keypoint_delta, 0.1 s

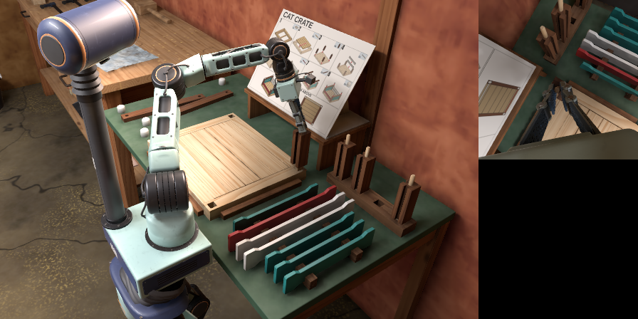R 217 771 1273, 35 94 -7, -21 0 -98, 12. Base. Camera 1001, 0 58 81, 100 0 0

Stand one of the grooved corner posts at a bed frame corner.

R501521502495502486500501510 B500500500
